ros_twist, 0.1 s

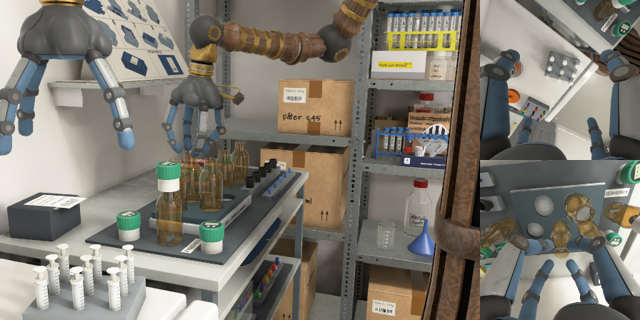R 576 2 185, 14 4 -99, 62 77 12, 45, tips 0 -33 179, 33 0 179, 0 32 179, -32 0 179. L 476 452 291, 0 0 -100, -1 -100 0, 195, tips 0 110 179, 110 0 179, 0 -110 179, -110 0 179. Base. Camera -71 910 398, 48 -85 -22, -87 -49 1

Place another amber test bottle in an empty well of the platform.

right_twist: {linear: {x: 0.002, y: -0.189, z: 0.056}, angular: {x: -0.01, y: 0.18, z: 0.08}}
right_gripper: {position: 0.047}
right_thumb: {thumb_x: 0.000, thumb_y: 0.000, thumb_z: 0.000}
right_index: {index_x: 0.000, index_y: 0.000, index_z: 0.000}
right_middle: {middle_x: 0.000, middle_y: 0.000, middle_z: 0.000}
right_ring: {ring_x: 0.000, ring_y: 0.000, ring_z: 0.000}
left_twist: {linear: {x: 0.000, y: 0.000, z: 0.000}, angular: {x: 0.00, y: 0.00, z: 0.00}}
left_gripper: {position: 0.195}
left_thumb: {thumb_x: 0.000, thumb_y: 0.000, thumb_z: 0.000}
left_index: {index_x: 0.000, index_y: 0.000, index_z: 0.000}
left_middle: {middle_x: 0.000, middle_y: 0.000, middle_z: 0.000}
left_ring: {ring_x: 0.000, ring_y: 0.000, ring_z: 0.000}
cmd_vel: {linear: {x: 0.000, y: 0.000}, angular: {z: 0.00}}
